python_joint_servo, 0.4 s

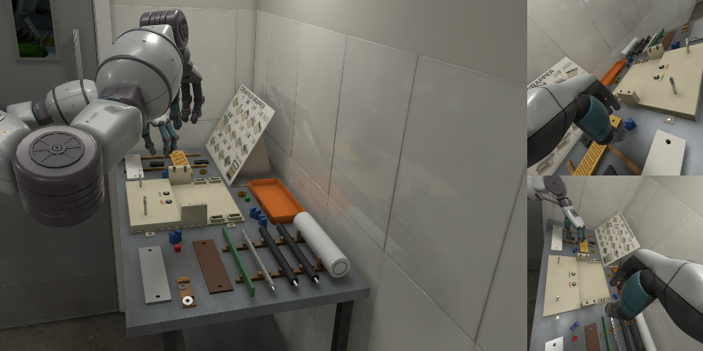R joints 87 34 -59 109 70 -77 12, 675 13 1136, 1 -1 -100, 59 81 -1, 41, tips 22 25 154, 34 85 155, 9 87 155. L joints 23 43 7 101 74 -68 -39, 647 434 901, 16 -13 -98, -76 62 -21, 41, tips 22 -25 154, 34 -87 155, 9 -87 155. Torso joints 516. Base. Camera 523 -1140 1476, 28 88 -39, 96 -28 5
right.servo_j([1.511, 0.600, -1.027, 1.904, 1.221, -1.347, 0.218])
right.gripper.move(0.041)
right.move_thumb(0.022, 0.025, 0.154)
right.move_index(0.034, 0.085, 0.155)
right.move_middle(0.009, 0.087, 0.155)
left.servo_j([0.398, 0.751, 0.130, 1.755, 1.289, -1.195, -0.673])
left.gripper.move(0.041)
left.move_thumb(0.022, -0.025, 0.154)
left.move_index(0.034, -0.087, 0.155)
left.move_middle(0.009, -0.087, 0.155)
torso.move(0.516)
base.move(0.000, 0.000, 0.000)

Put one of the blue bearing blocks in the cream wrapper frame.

right.servo_j([1.431, 0.615, -1.032, 1.830, 1.383, -1.277, -0.185])
right.gripper.move(0.030)
right.move_thumb(0.022, 0.031, 0.153)
right.move_index(0.034, 0.083, 0.154)
right.move_middle(0.009, 0.083, 0.155)
left.gripper.move(0.027)
left.move_thumb(0.022, -0.032, 0.153)
left.move_index(0.034, -0.083, 0.155)
left.move_middle(0.009, -0.083, 0.155)
